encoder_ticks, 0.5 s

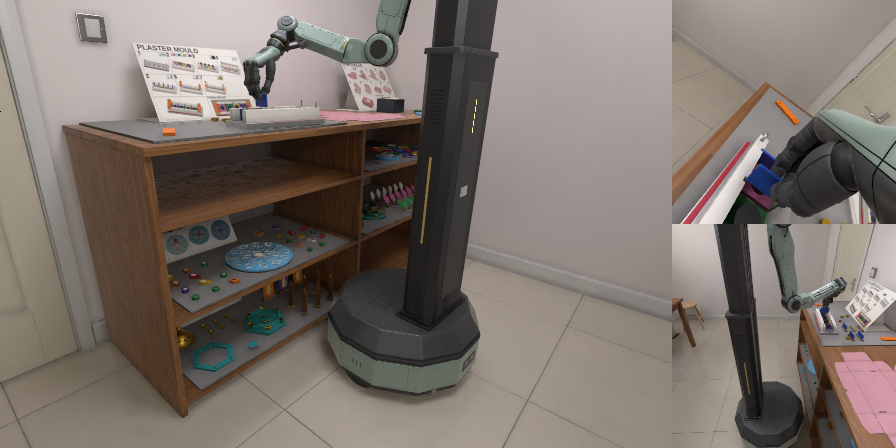R joints -24 6 102 38 -87 -58, 444 316 994, 0 10 -99, 4 99 10, 0, tips 19 46 149, 30 65 150, 8 64 150, -13 52 67. Torso joints 826. Base. Camera -679 1173 1045, 62 -70 -35, -74 -67 2
1773,2114,3212,2476,1061,1384,0,19,46,149,30,65,150,8,64,150,-13,52,67,826,0,0,2048

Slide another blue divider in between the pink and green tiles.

1785,2103,3202,2503,1088,1363,0,20,55,146,29,61,148,8,60,147,-13,52,67,826,0,0,2048
